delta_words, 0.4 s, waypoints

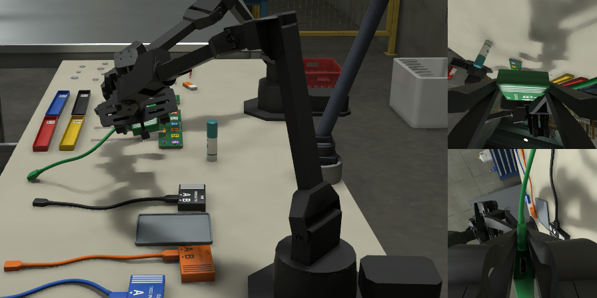R -199 486 1369, 24 17 -96, 19 96 22, 10. L -157 477 1340, 4 59 81, -97 21 -11, 55. Camera 618, 1 37 93, 100 -1 0

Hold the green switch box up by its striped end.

R left 2 tipaway 0 close 10 L left 2 close 10
